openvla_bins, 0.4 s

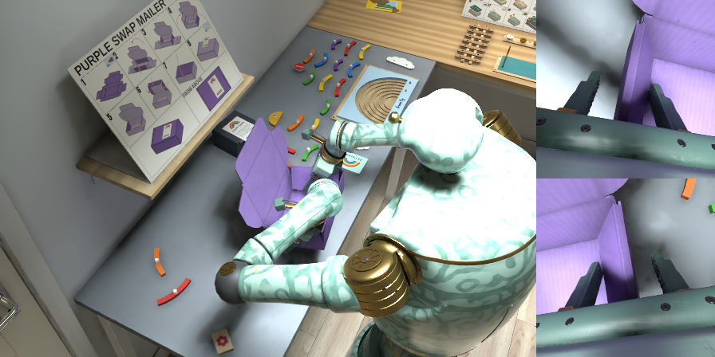R 123 1 1570, -37 53 76, 30 -71 64, 65. L 57 156 1429, -36 53 77, 31 -71 63, 65. Base. Camera 1272, -1 -67 -74

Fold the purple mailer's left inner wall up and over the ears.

109 152 164 142 97 155 115 110 153 164 142 96 157 115 128 128 128
